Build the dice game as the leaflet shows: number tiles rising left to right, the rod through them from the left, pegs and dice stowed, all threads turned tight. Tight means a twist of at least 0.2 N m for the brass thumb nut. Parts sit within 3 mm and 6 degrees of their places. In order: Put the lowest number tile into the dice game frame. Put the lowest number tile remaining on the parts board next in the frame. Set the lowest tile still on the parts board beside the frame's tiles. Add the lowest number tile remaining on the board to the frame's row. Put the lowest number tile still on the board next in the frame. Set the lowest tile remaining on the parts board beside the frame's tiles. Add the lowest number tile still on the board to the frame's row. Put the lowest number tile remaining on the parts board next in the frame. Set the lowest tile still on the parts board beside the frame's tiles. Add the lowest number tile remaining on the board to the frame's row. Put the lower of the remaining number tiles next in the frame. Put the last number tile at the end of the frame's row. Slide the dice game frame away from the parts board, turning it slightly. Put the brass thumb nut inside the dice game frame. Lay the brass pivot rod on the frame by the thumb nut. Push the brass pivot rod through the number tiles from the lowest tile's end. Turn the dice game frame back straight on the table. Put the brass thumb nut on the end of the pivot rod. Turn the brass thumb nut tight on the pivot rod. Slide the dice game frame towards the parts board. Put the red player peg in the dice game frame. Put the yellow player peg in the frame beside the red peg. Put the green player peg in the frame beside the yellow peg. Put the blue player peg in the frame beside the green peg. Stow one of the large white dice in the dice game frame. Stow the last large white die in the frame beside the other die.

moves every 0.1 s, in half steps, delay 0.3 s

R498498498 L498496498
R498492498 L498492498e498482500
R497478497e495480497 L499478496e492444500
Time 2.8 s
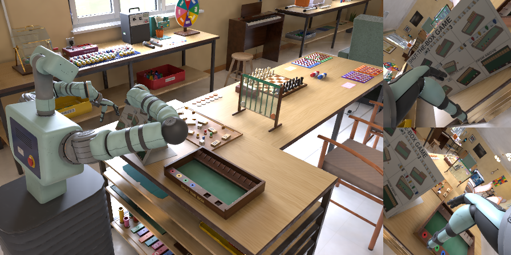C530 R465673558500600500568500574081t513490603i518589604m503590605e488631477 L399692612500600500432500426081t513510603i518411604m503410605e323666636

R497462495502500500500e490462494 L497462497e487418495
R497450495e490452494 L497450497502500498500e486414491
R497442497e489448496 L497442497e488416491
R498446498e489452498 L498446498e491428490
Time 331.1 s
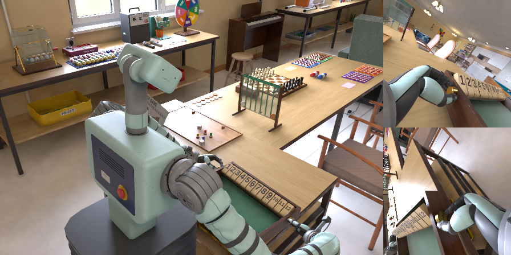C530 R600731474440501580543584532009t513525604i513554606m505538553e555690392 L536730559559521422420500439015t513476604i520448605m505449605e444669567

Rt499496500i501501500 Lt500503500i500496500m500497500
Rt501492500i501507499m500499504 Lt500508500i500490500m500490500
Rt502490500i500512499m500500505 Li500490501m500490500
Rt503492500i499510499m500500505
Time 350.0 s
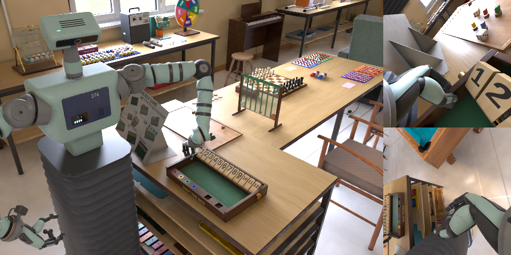C530 R408676416544527586532585458028t513511604i513567605m505537562e317639429 L500729580501600499568499427006t512478605i517460603m505459603e512622597

Lt502479494i500506497m499505497
Lt500501500i500501500m500501500
L494494508i500499500m500499500
Lt500500499i500498500m500498500
L497496505t500499499i500496500m500497500
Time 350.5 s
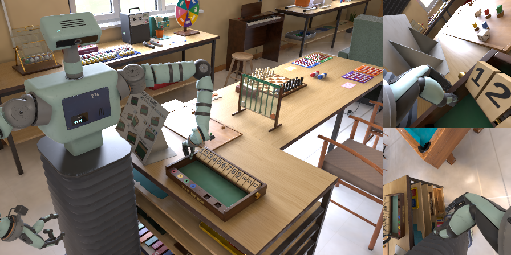C530 R408676416544527586532585458028t513511604i513567605m505537562e318639429 L499729581500600499568499427007t512479605i517460603m506459603e512622598

L497494503t500499499i500496500m500497500
Lt501501499i500489502m501488501
L498492502t501504499i501483503m502482502
L498476502t501504499i502483502m500485502
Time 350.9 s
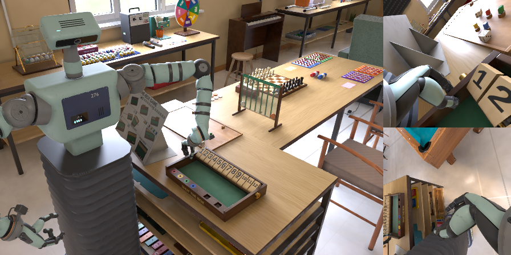C530 R408676416544527586532585458028t513511604i513567605m505537562e318639429 L499728582500600500568500427014t512484605i517458603m506457603e512622598

L499458506500504500500t501502500m499490501
L509438531500514500500t500498500i501494500
L520428561500524500500m499498500e460452575
L532450593500530500500i501499500e450464585
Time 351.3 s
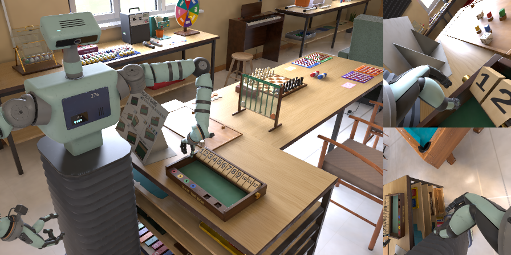C530 R408676416544527586532585458028t513511604i513567605m505537562e318639429 L499725582500600500568500427035t513488604i519440605m507440605e511620600

L539478618502536500500
L544494627502540500500
L544500627502542500500
L544504627502542498500
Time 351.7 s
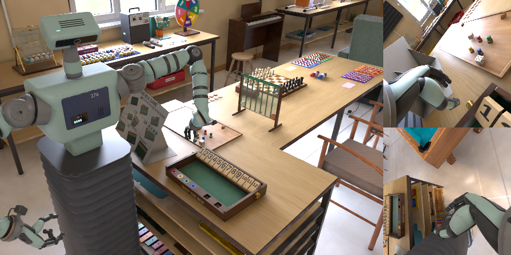C530 R407676416544527586532585458028t513511604i513567605m505537562e318639429 L504713597500600499553499415036t513486604i520437605m506437605e503611614

L542510628502542498500
L542514628502540498500
L540520622502536498500
L533532601502530498500
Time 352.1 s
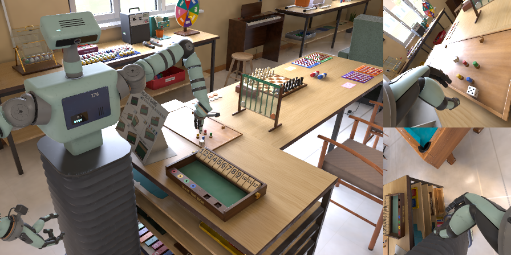C530 R408676416544527586532585458028t513511604i513567605m505537562e318639429 L514714625500600499525499403036t513485604i520437605m506437605e494607625

L525544574502522500500
L514544542502514500500e527540484
L504536516
L497520505
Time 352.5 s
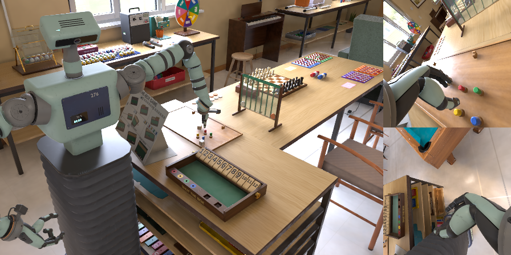C530 R408676416544527586532585457028t513511604i513567605m505537562e318639429 L522721648500600499501499400036t513485604i520437605m506437605e493608626

L498504500500502498500
hold
hold
L496506499t500497500i500503500m500503500
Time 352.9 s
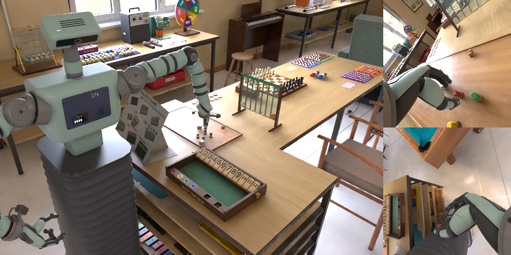C530 R408676416544527586532585458028t513511604i513567605m505537562e318639429 L523728652500600500496500400036t513485604i520437605m506437605e498615623

L496514499502500500500t500495500i500505500m500505500
L498518498i500504500
L498516500i500501500m500501500
L498508500t500493499i499503499m500503499
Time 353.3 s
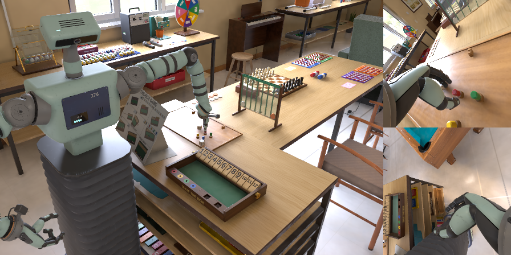C530 R408676416544527586532585457028t513511604i513567605m505537562e318639429 L523729651500600500496500400033t513484604i520438605m506438605e498615623

Lt500501500i500501500m500501500
L498498500t500497500i500503500m500503500
Lt500502501i500499501m500499501
Lt500499500i500501500m500502500
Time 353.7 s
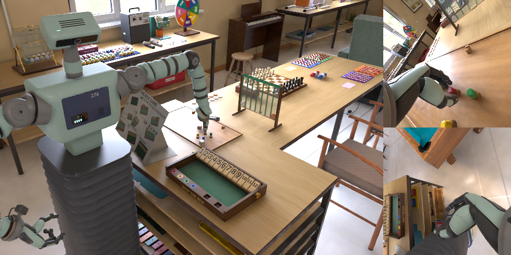C530 R408676416544527586532585458028t513511604i513567605m505537562e318639429 L523732651500600500496500400023t513478604i520442605m506442605e500619622

Lt500494500i500505500m500505500
Lt500495500
Lt500496500i500505500m500505500
Lt500496500i500505500m500505500
Li500504500
Lt500496500i500503500
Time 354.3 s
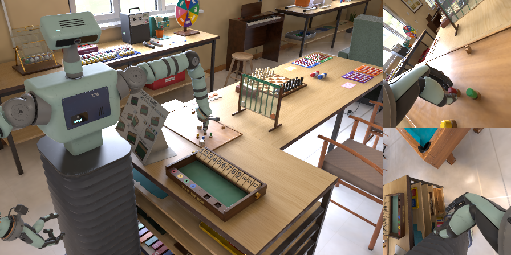C530 R408676416544527586532585458028t513511604i513567605m505537562e318639429 L523733651500600500496500400016t513475604i520446605m506447605e500619621

Lt500498499m500501499
Lt500494498i499503499m499503499
Lt501490497i499505498m499504498
L498494502t501491497
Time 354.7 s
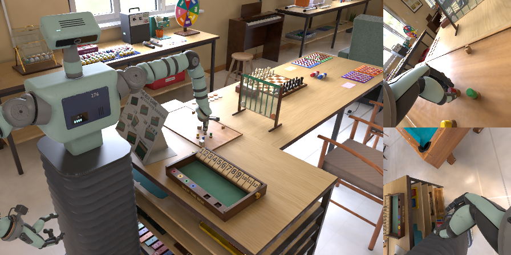C530 R408676416544527586532585458028t513511604i513567605m505537562e318639429 L523732651500600500496500400009t513472605i520450606m506451605e500619621

L498476502t501490497i499506498m500504498
L497456497500498500500t501491497
L488438476500492500500i499507498
L476428450500484500500
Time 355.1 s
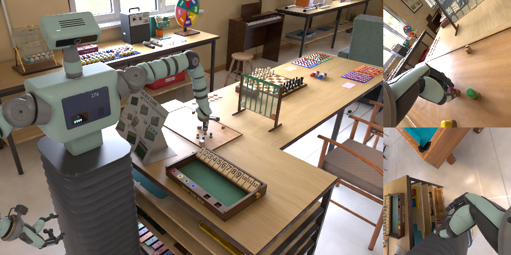C530 R408676416544527586532585458028t513511604i513567605m505537562e318639429 L523732651500600500496500400006t513471604i520451605m505452605e500619622

L465446420498476500500
L456470399498472500500
L454482389500468500500
L453488386500466500500
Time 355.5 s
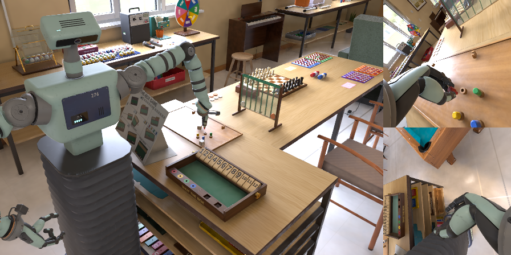C530 R408676416544527586532585457028t513511604i513567605m505537562e318639429 L521720646500600501502501400006t513470604i521451606m505453604e494608626

L453490386498464502500
L454490388498462502500
L452490388498462502500
L449490386498462502500
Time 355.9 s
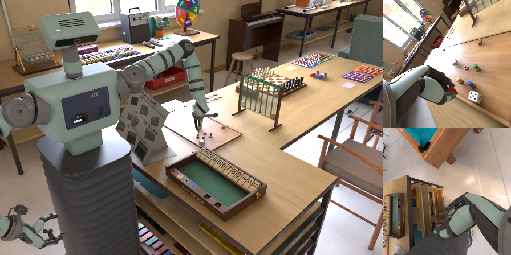C530 R408676416544527586532585458028t513511604i513567605m505537562e318639429 L511715622501600501525500403006t513470604i521451606m505453604e494607625

L451492386498462500500e539528448
L452496388498462500500
L454496388498464502500
L451498386498464502500
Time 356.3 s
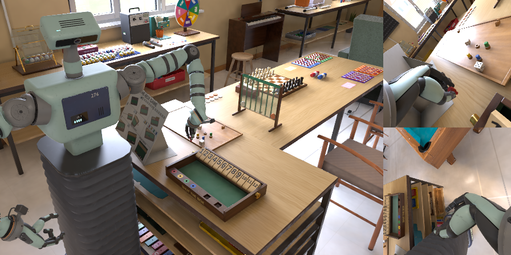C530 R408676416544527586532585457028t513511604i513567605m505537562e318639429 L501713597501600501551500414006t512470604i521451606m505453604e501612618

L452502390498468500500
L453508396498472500500
L462524416498476502500t502492497i498507497m500503499
L472538441498482502500
